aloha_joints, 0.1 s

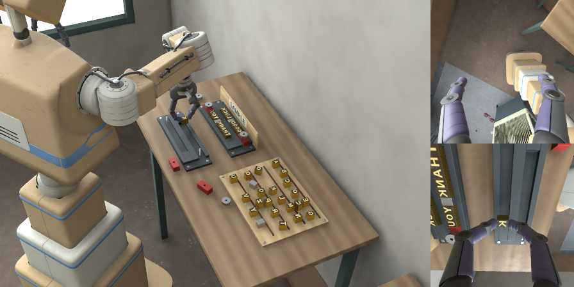R joints 90 10 -114 70 -67 8 7, 445 -168 54, 0 -1 -100, -81 58 0, 16, tips 0 -16 146, 0 17 146. L joints 137 40 -123 118 -74 29 -109, 346 300 275, 0 0 -100, 0 -100 0, 126, tips 0 75 146, 0 -74 147. Torso joints 543. Base. Camera -711 -996 1239, 63 38 -68, 52 -85 0
[2.389, 0.705, -2.149, 2.052, -1.287, 0.513, -1.896, 1.00, 0.000, 0.075, 0.146, 0.000, -0.074, 0.147, 1.579, 0.175, -1.997, 1.226, -1.169, 0.135, 0.128, 0.13, 0.000, -0.016, 0.146, 0.000, 0.017, 0.146, 0.543, 0.000, 0.000, 0.000]

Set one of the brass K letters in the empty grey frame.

[2.389, 0.705, -2.149, 2.052, -1.287, 0.514, -1.896, 1.00, 0.000, 0.075, 0.146, 0.000, -0.074, 0.147, 1.559, 0.134, -2.003, 1.174, -1.156, 0.136, 0.117, 0.01, 0.000, -0.004, 0.140, 0.000, -0.001, 0.139, 0.543, 0.000, 0.000, 0.000]
